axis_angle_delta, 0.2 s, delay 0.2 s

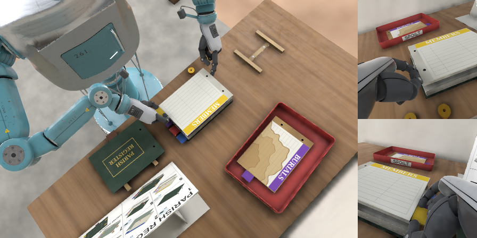R 453 63 862, -1 57 -82, 99 10 6, 15, tips 16 27 106, 17 68 106, 6 45 63. L 391 286 877, -4 -47 -88, -98 -14 12, 0, tips 33 -78 94, 28 -110 122, 5 -40 64. Base. Camera 807 -22 1711, -33 12 -94, 59 80 -10

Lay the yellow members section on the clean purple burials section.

right position: -0.1 0.5 -0.2; rotation: 0.42 -0.49 0.76 0.5; gripper: 0.0; thumb: 0.4 1.2 -0.3; index: 0.2 -1.2 -0.5; middle: 0.0 0.0 0.0
left position: -0.2 -0.8 -0.4; rotation: -0.23 -0.07 -0.97 2.5; thumb: 0.0 0.0 0.1; index: 0.9 0.9 0.2; middle: 0.0 0.0 0.0
base: 0.0 0.0 0.0
